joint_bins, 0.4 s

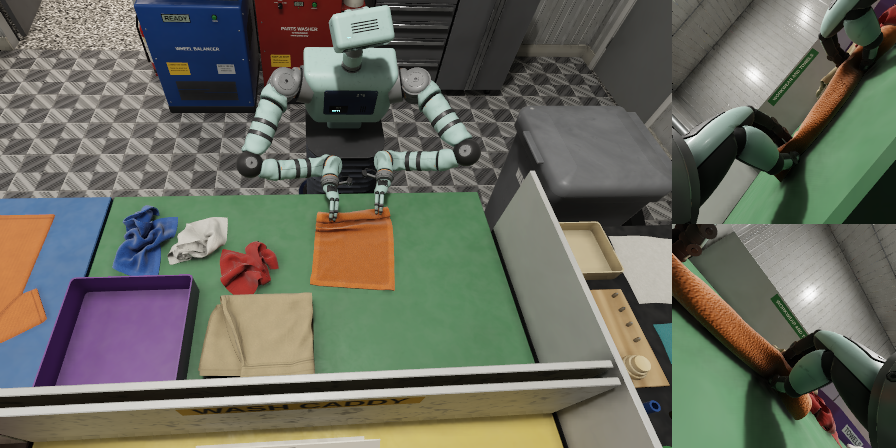R joints 68 40 -89 125 22 -133 146, 495 -73 822, 71 -8 -70, 70 3 71, 11, tips 14 29 104, 18 53 105, 4 53 105. L joints 78 49 -106 134 12 -122 150, 467 90 820, 71 -8 -70, -68 18 -71, 14, tips 13 -28 103, 18 -54 105, 4 -55 105. Torso joints 162. Base. Camera 1321 -165 1953, -58 7 -81, 6 100 5

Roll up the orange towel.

128 129 131 131 133 128 126 26 128 128 128 128 128 128 128 127 128 130 129 130 130 133 131 126 22 128 126 127 128 131 127 128 130 128 128 128 128 128
